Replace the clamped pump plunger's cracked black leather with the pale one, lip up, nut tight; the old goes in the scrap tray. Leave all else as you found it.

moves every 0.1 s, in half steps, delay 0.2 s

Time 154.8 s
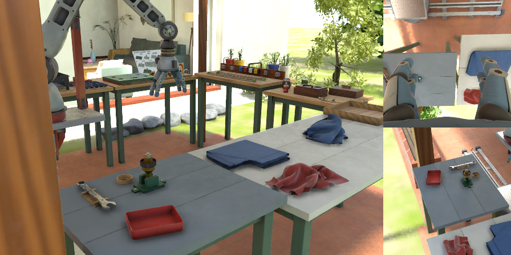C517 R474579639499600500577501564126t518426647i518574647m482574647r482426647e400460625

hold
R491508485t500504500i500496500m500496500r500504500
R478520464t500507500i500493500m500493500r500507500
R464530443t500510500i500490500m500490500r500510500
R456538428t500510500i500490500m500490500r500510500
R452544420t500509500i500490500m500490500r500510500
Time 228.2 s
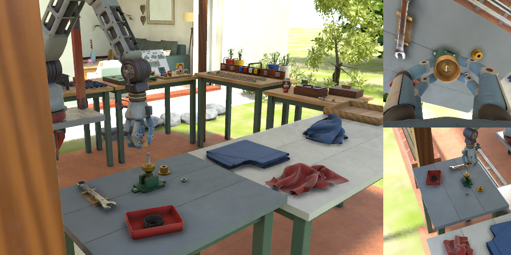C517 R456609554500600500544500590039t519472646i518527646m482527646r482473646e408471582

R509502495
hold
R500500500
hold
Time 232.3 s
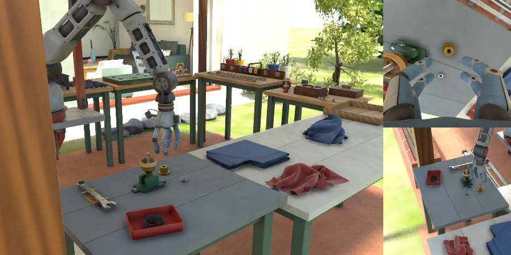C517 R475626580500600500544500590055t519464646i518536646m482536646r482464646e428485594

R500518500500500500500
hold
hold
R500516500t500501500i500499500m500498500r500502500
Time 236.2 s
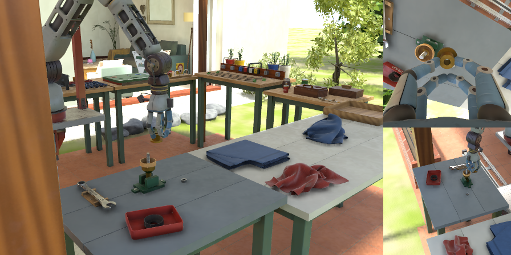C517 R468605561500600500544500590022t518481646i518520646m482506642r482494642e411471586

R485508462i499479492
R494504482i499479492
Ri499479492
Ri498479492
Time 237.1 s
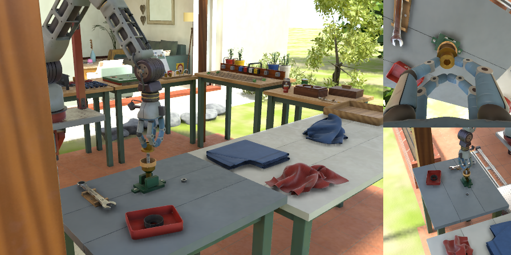C517 R464607550500600500544500590022t518481646i518520646m482506642r482494642e411473581

R500510500i498479492
R500512500i498479492
R500512500i498479492
R500512500i498479492
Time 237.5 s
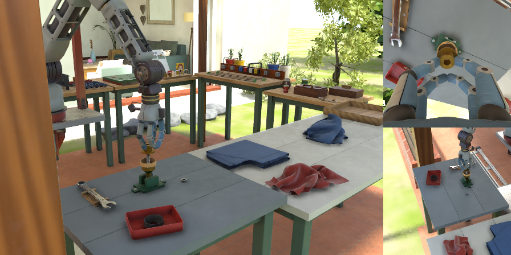C517 R464609550500600500544500590022t518481646i518520646m482506642r482494642e412474580

R500510500i498479492
R500510500i498479492
R500510500i498479492
R500510500i498479492
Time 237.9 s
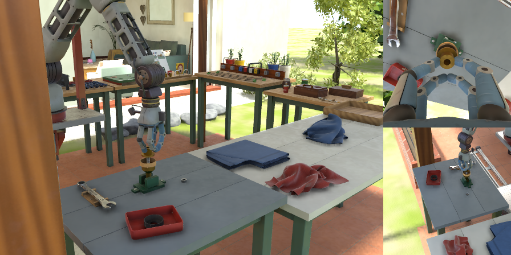C517 R464612550500600500544500590022t518481646i518520646m482506642r482494642e413476579

R500510500i497479492
R500512500i497479492
R500512500i497479492
R500510500i497479492
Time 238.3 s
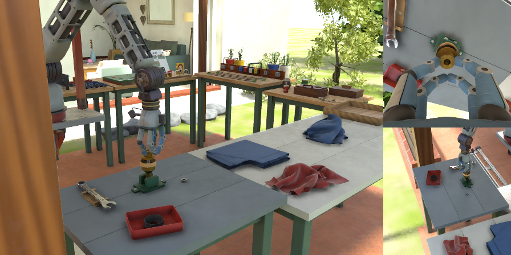C517 R464614550500600500544500590022t518481646i518520646m482506642r482494642e414477579

R500510500i497479492
R500510500i497479492
R500510500i497479492
R499510502i497479492
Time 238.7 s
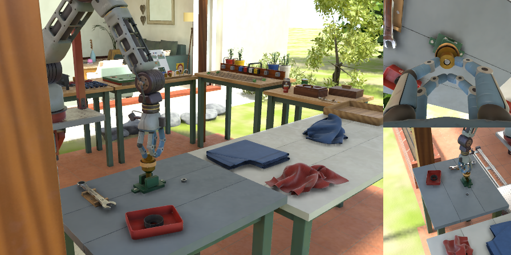C517 R464617550500600500544500590022t518481646i518520646m482506642r482494642e416478578

R500510500i497479492
R500510500i497479492
R500508500i497479492
Ri497479491
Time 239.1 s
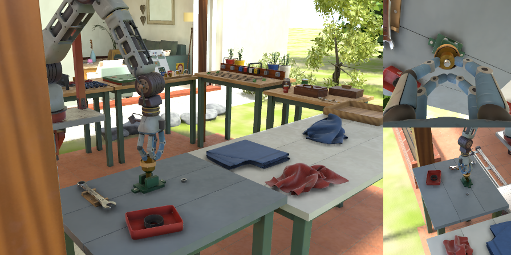C517 R464619550500600500544500590022t518481646i518520646m482506642r482494642e417480577

Ri497479492
Ri497479492
Ri497479492
Rt500509497i498487495m500495498r500505498
Rt500502500i500498500m500499500r500501500
Rt500499500i500501500m500501500r500499500
hold
Rt500499500m500501500r500499500
Ri500501500m500501500r500499500
Rt500496500i500504500m500504500r500496500
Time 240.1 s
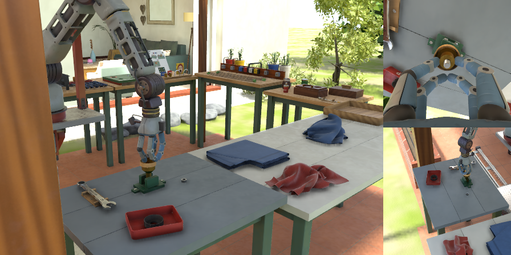C517 R464620550500600500544500590027t518479647i518522647m482508642r482492642e417480577

Rt500492499i500508499m500514502r500487502
Ri500506499m500516503r500485503
Rt500497500i500503500m500514503r500486503
Ri500500501m500508502r500491502
Rm500505502
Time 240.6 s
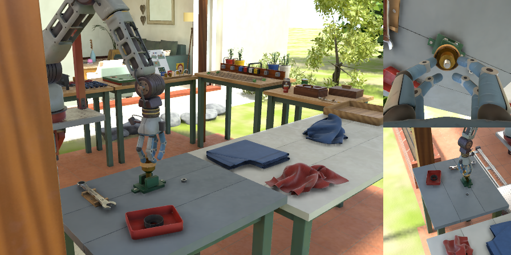C517 R464620550500600500544500590040t518472646i518528646m482522645r482479645e417480577

Ri500499500r500497501
hold
hold
R500472500
R504444501
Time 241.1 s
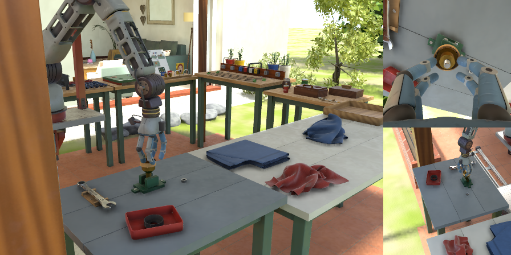C517 R464620550500600500544500590038t518473647i518527646m482527647r482473646e417480577

R519434508
R541448516500498500500
R562490525500494500500
R577532529500494500500
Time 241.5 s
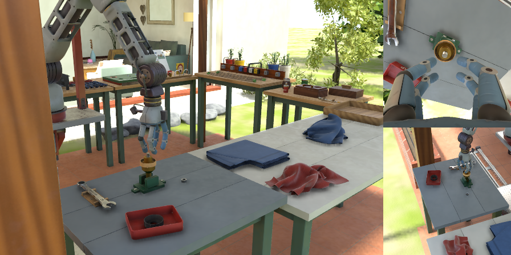C517 R469608551500600500543500590038t518473647i518527646m482527647r482473646e413475582

R581556530502496501500
R578558530501494498500
R573566528501494498500
R561574524500496500500
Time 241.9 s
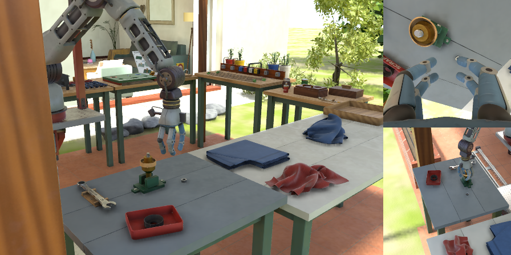C517 R485617557500600500539500592038t518473647i518527646m482527647r482473646e426486583

R544578515498496499500
R525572510500496497500
R510556503
R504538501
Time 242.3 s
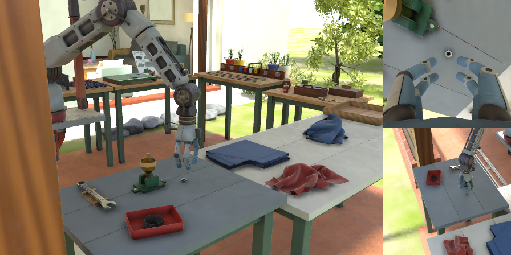C517 R495633561500600500536500593038t518473647i518527646m482527647r482473646e436500584

R500518500
hold
hold
hold
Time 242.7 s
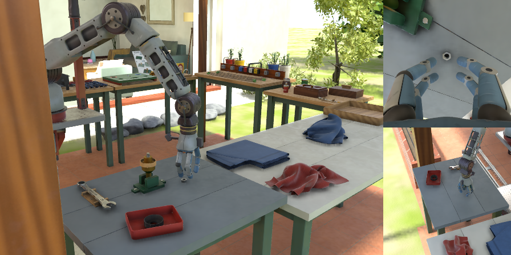C517 R496638561500600500536500593038t518473647i518527646m482527647r482473646e438504583

R500514500500498500500t500502500i500499500m500498500r500501500
R502526501t500505500i500496500m500496500r500504500
R502532501t500504499i500494499m500493498r500505499
R500526500t500501500i500499500m500498500r500501500
R500520500t500501500i500500501m500499500
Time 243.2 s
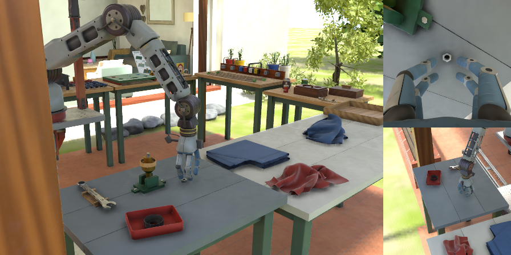C517 R496642562500600500535500594033t518476647i518525646m482525647r482475646e440507583

R500512500t500505499i500494499m500493499r500507499
R500506500t500501500i500499500m500500501r500500501
Rm500501500r500501500
Rr500498501
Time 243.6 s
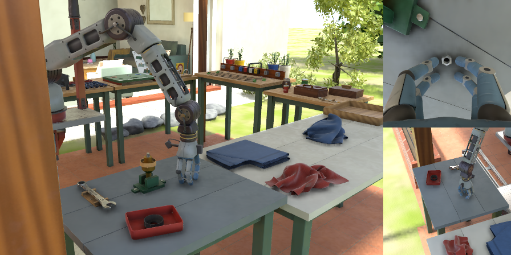C517 R496646562500600500535500594026t518479646i518521646m482520646r482479646e440509582

hold
Rt500501500i500499500m500498500r500501500
Rt500505500i500495500m500494500r500505500
Rt500508500i500492500m500491500r500509500
Rt500510500i500490500m500495500r500510500
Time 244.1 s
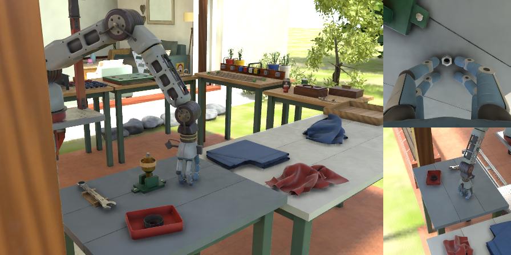C517 R496646561500600500535500594028t518478646i518522646m482521646r482478647e440509582

Rt500504500i500496500m500495500r500505500
Rt500501499m500499499
Rt500504497i500492496m500493497r500506497
Rt500509496i500486494m500488495r500512494
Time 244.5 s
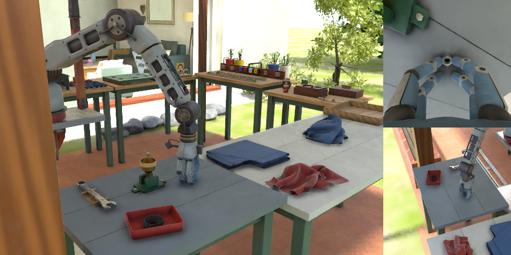C517 R496646561500600500535500594016t518485647i518517647m482514647r482487647e440509582

Rt500512495i500483493m500486494r500514493
Ri500485494
Ri500484494
Rt500511496r500507497
